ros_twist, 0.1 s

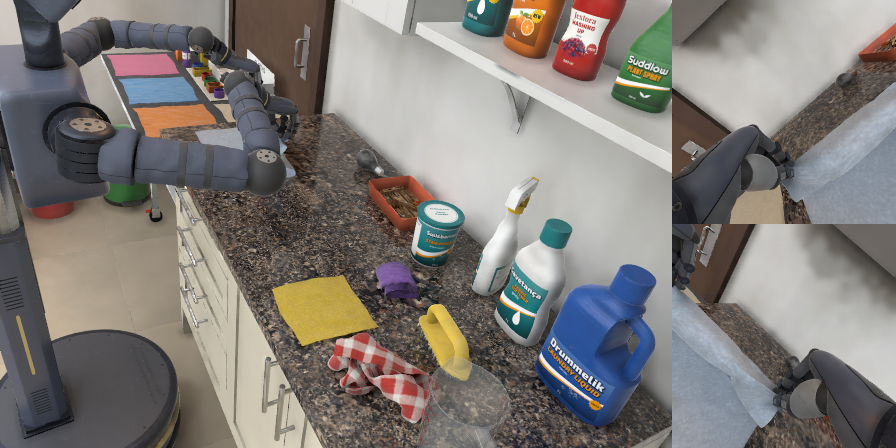R 598 -28 858, 27 4 -96, 95 13 27, 0, tips 15 39 125, 22 51 126, 2 47 124, -12 47 121, -27 48 109. L 635 240 858, 26 -6 -96, -94 21 -27, 0, tips 16 -44 125, 22 -55 127, 2 -49 125, -13 -47 122, -28 -49 109. Base. Camera -82 -1224 1509, 50 66 -56, 84 -53 12

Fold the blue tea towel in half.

right_twist: {linear: {x: -0.087, y: 0.009, z: -0.025}, angular: {x: 0.01, y: -0.05, z: 0.00}}
right_gripper: {position: 0.000}
right_thumb: {thumb_x: 0.000, thumb_y: 0.000, thumb_z: 0.000}
right_index: {index_x: 0.000, index_y: 0.000, index_z: 0.000}
right_middle: {middle_x: 0.000, middle_y: 0.000, middle_z: 0.000}
right_ring: {ring_x: 0.000, ring_y: 0.000, ring_z: 0.000}
right_little: {little_x: 0.000, little_y: 0.000, little_z: 0.000}
left_twist: {linear: {x: -0.080, y: 0.010, z: -0.026}, angular: {x: -0.01, y: -0.05, z: -0.01}}
left_gripper: {position: 0.000}
left_thumb: {thumb_x: 0.000, thumb_y: 0.000, thumb_z: 0.000}
left_index: {index_x: 0.000, index_y: 0.000, index_z: 0.000}
left_middle: {middle_x: 0.000, middle_y: 0.000, middle_z: 0.000}
left_ring: {ring_x: 0.000, ring_y: 0.000, ring_z: 0.000}
left_little: {little_x: 0.000, little_y: 0.000, little_z: 0.000}
cmd_vel: {linear: {x: 0.000, y: 0.000}, angular: {z: 0.00}}
